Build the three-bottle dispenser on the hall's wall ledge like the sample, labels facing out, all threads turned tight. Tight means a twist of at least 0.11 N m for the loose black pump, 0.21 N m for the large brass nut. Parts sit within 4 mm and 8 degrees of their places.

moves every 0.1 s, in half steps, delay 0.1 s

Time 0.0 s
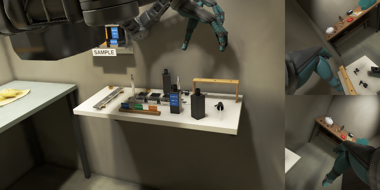C522 R544541441501600500592499460096t515488623i521606624m504606625r487607622e485498366 L570538538499600500408499540096t515512623i521394624m504394625r487393622e490543590

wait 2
Li501500500r500511501
Li502500500m501500500r500542494
Li502500500m502500500r502563467
Lr503551448
Lr503523456
Lr501504478
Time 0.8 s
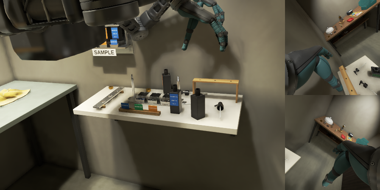C522 R544541441501600500592499460096t515488623i521606624m504606625r487607622e485498366 L570538538499600500408499540096t515512623i523395624m506394625r489457591e490543590

Lr500500492
Lr500500496
hold
Ri501500500r500489501
Ri502500500m501500500r500458494
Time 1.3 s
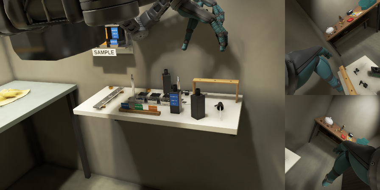C522 R544541441501600500592499460096t515488623i521606624m504606625r487607622e485498366 L570538538499600500408499540096t515512623i523394624m506394625r490460567e490543590

Ri502500500m502500500r502437467
Rm502500500r503449447
Rr502478457
Rr501496479
Rr500499493
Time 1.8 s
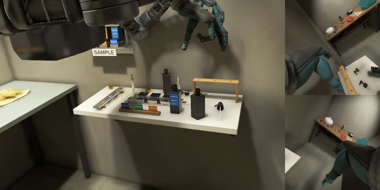C522 R544541441501600500592499460096t515488623i523606624m506606625r490540574e485498366 L570538538499600500408499540096t515512623i523394624m506394625r490460567e490543590

Rr500500495
Le505512491
Le512528477
L500500500e518538466
Le520542461
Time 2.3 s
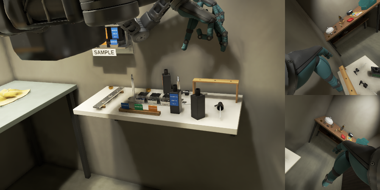C522 R544541441501600500592499460096t515488623i523606624m506606625r490540566e485498366 L570538538499600500408499540096t515512623i523394624m506394625r490460567e491546588

L501500502e521540458
Le515526469
L500500500
hold
hold
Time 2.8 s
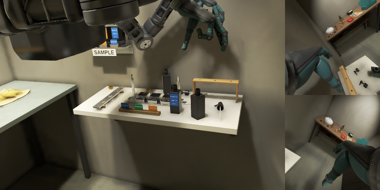C522 R544541441501600500592499460096t515488623i523606624m506606625r490540566e485498366 L570538538499600500409500540096t515512623i523394624m506394625r490460567e495554580

hold
R491510484500498500500t500511501i500485501m500488500 L495508483500502500500t500489501i500515501m500512500e491494510
R479520468500496500500 L488518464500504500500e486488517
R468534446500492500500t500514501i501487500m500488500 L481530441500506500500t500486501i501513500m500512500e488494512
R460542434500490500500t500512500i501489500m500488500 L478536425500508500500t500488500i501511500m500512500
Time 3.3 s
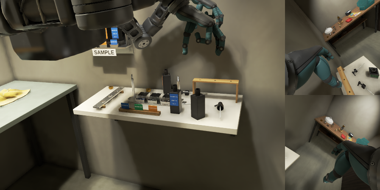C522 R541544437501600500593499462081t515498624i523591625m506596625r490540566e483499362 L568541532499600500409499542080t515502624i523409625m506405625r490460567e493553582

R454548424500488500500t500512500i500488500m500488500 L475542413500510500500t500488500i500512500m500512500
R452550421501488502500t500512500i500488500m500488500 L476544410500512500500t500488500i500512500m500512500
R452550421501488502500t500511500i500488500m500488500e411516432 L482546410500512500500t500489500i500512500m500512500
R452552421500488500500t500510500i500488500m500488500e405510439 L491544410497510499500t500490500i500512500m500512500
R452550421500488500500t500509500i500488500m500488500 L490544408497510499500t500490500i500512500m501512500
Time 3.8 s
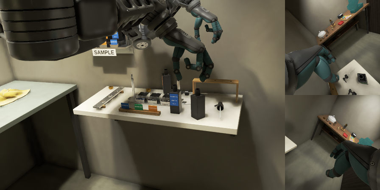C522 R529557416501600500596500473045t515516625i524574626m506577625r490540566e463505343 L563553509499600500414499551045t515484624i524426626m506423625r490460567e494553581

R452550421501488502500t500510500i500494500m500488500 L485544406500512500500t500490500i500506500m501512500e528512470
R452550421500488500500t500510500i500495500m500495500 L477544408500512500500t500490500i500505500m500505500e524518461
R451552419498488501500t500499500i500498500 L470544406498510501500t500496500i500502500m500504500e520526456
R450552421499488503500t501507498i499494499m500495498r500500499 L461546410500510500500t500496500e515530454
R455548422500490500500t500503500i500499500m500498500r501500500 L460544413499510498500t500497499i500502499m500504499r500500499e510532452
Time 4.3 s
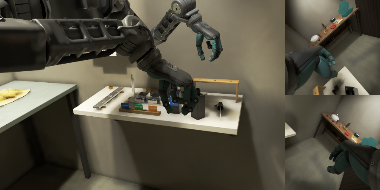C522 R516571394500600500599500484024t515526625i524563626m506566625r490540566e434508330 L557565484499600500419499559021t515472625i524436626m506435626r490460567e502557572

R454548424500490500500t500509498i499497499m500497499r500500499 L460544413499512498500t500499500i500501500m500501500e505534447
R456544430500490500500t501513496i499495498m500495498r500500497 L464544413500512500500t500499500i500499500e506534443
R469534444500492500500t500499500i500502500m500501500r500500501 L472542416498510501500i500499500e507530442
R479524463500494500500i501504501m500502501r500500501 L477540423498508501500e504526446
R490512482t499493503r500500502 L482530440500508500500
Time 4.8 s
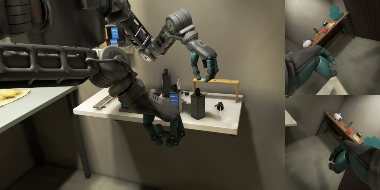C522 R505582376500600500600500493011t516535622i523560624m506561624r490540565e408508329 L547576461500600500426500567018t515470624i524437625m507437626r490460566e504566557

L489520459
L494510481
hold
hold
R500500500
hold
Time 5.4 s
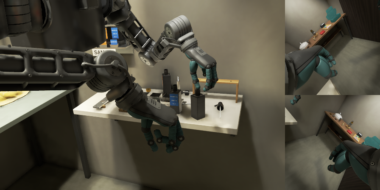C522 R505583375500600500600500494018t515530625i524563625m506563625r490540566e406508329 L545580453500600500427500569018t515470624i524437625m507437626r490460566e505569550

B500500503
B501500510
B503500517
B504500524
L502500499 B504500530
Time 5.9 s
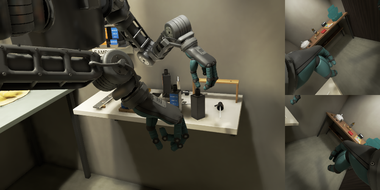C522 R509583377500600500600500497018t515530625i524563625m506563625r490540566e410508329 L546580457500600500425500566018t515470624i524437625m507437626r490460566e503569552

B505500536
B507499543
B508499549
B508499554
B509498559
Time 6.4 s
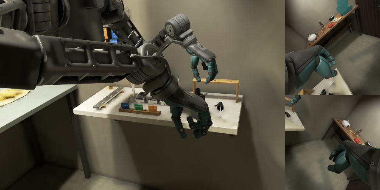C522 R526583389500600500599500513018t515530625i524563625m506563625r490540566e434508325 L550580473500600500416500554018t515470624i524437625m507437626r490460566e494569560

B511498564
B512497569
B512496573
B513495576
B513494579
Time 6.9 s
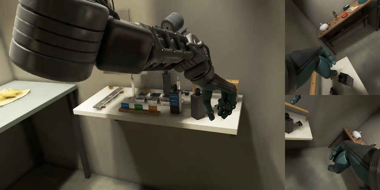C522 R549583411500600500593500537018t515530625i524563625m506563625r490540566e475508327 L551580499500600500405500531018t515470624i524437625m507437626r490460566e475569569

B513493581
B514492583
B514491584
B513489585
B512489585
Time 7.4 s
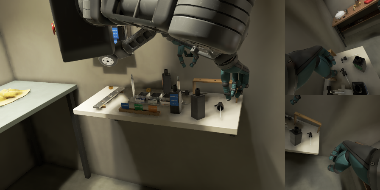C522 R568583443500600500577500564018t515530625i524563625m506563625r490540566e523508340 L544580528500600500400500500018t515470624i524437625m507437626r490460566e450569571

B511489585
B510488583
B509488582
B508488580
B507488577
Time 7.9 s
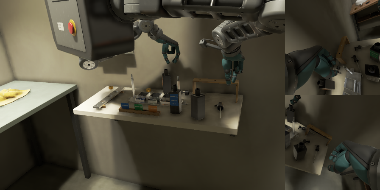C522 R576583474500600500556500583018t515530625i524563625m506563625r490540566e566508366 L529580548500600500404500472018t515470624i524437625m507437626r490460566e425569562

B506488573
B505488570
B504489566
B503490561
B502492555
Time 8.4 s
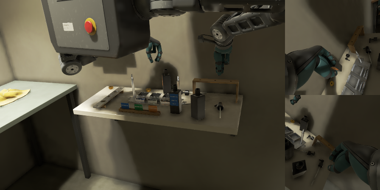C522 R574583505500600500529500596018t515530625i524563625m506563625r490540566e594508396 L507580562500600500417500445018t515470624i524437625m507437626r490460566e405569547

B501493550
B501493545
B501494539
B501495532
B500497525
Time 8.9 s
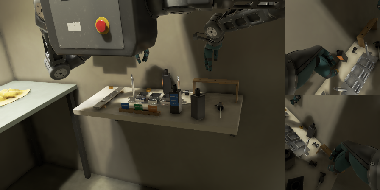C522 R567583522500600500512500599018t515530625i524563625m506563625r490540566e606508419 L492580566500600500427500431018t515470624i524437625m507437626r490460566e393569533

B500498519
B500498512
hold
hold
hold
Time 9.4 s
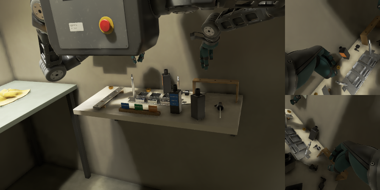C522 R565583526500600500507500600018t515530625i524563625m506563625r490540566e610508427 L487580567500600500431500428018t515470624i524437625m507437626r490460566e390569527

hold
hold
L497512484500496500500
L492528466500492500500
L488546444500486500500
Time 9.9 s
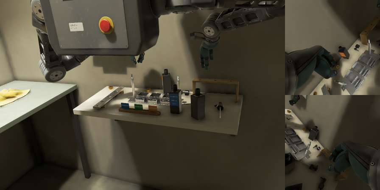C522 R565583526500600500507500600018t515530625i524563625m506563625r490540566e610508427 L487582565500600500432500427018t515470624i524437625m507437626r490460566e389569527

L485558432500482500500
L485566421500482500500
L483568418500480500500
L483566418500480500500
L483566418500480500500
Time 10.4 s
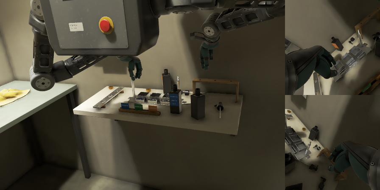C522 R565583526500600500507500600018t515530625i524563625m506563625r490540566e610508427 L482598545500600500446500416018t515470624i524437625m507437626r490460566e383573510

L483566422500480500500
L484562428500482500500e484498444
L490552452501488502500
L494540476501494502500
L499522492
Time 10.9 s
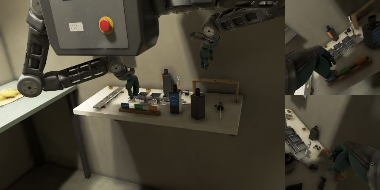C522 R565583526500600500507500600018t515530625i524563625m506563625r490540566e610508427 L479613528500600500458500409018t515470624i524437625m507437626r490460566e378574494

L499508498
hold
hold
hold
L513512494500502500500
L524526490
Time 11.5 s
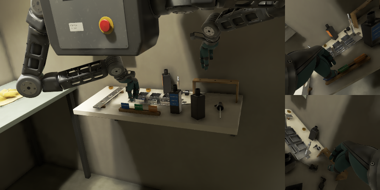C522 R565583526500600500507500600018t515530625i524563625m506563625r490540566e610508427 L479616527499600500459500409018t515470624i524437625m507437626r490460566e378574493

L526534489499504498500
L520536491
L509534496500502500500
L504530498
L501518502
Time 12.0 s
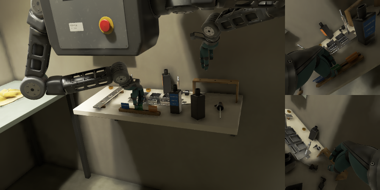C522 R565583526500600500507500600018t515530625i524563625m506563625r490540566e610508427 L484625525500600500457500410018t515470624i524437625m507437626r490460566e382576491

L500506500
hold
L500500500t500495500i500504500m500506500
hold
Lt500495500i500504500m500506500
Lt500495500i500504500m500506500
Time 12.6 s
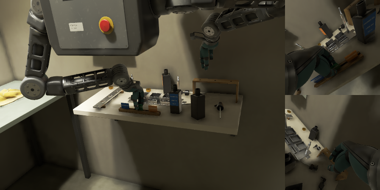C522 R565583526500600500507500600018t515530625i524563625m506563625r490540566e610508427 L484626525500600500457500410011t515467625i524439625m507441626r490460566e382576491

Lt500495500i500504500m500506500
Lt500495500i500505500m500506499
Lt499500500i500505500m500501499
Lt500500499i500505500
Lt500491497i499502499m499505498
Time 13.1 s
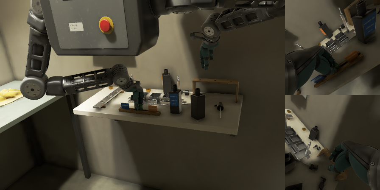C522 R565583526500600500507500600018t515530625i524563625m506563625r490540566e610508427 L484626525500600500457500410002t515463625i524445626m507447626r490460566e382576491

Lt502477492i498506497m499511496r500499498
Lt504467485i497512494m498516492r500500497
L500498500t504466483i496515493m498517490r500500497
L501484502m497518489r500500497
L500470511501500502500r500500497
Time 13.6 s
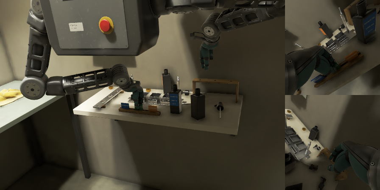C522 R565583526500600500507500600018t515530625i524563625m506563625r490540566e610508427 L484626525500600500457500410000t515460624i524446625m508447626r490460563e382576491

L503468538502498505500i498516492r500500497e518506525
L508472564504498509500r500500497
L510478583505498511500
L510480587506498513500r500499498
L508484584506498513500
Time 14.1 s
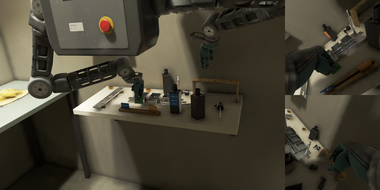C522 R565583526500600500507500600018t515530625i524563625m506563625r490540566e610508427 L485619537494600502458500409000t515460624i519446625m507448626r490460558e387577498

L509490575505498511500
L505504550503498507500r500499499
L502516525502498504500
L501516506
Lt503468484r499499499
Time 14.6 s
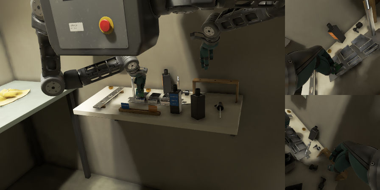C522 R565583526500600500507500600018t515530625i524563625m506563625r490540566e610508427 L486619554485599505459499409000t515459624i519446625m507448626r490458557e395579505

hold
hold
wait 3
L498500501502504499500
L497500499503510501500
L497502497503514501500t502468484m498518489e481490513
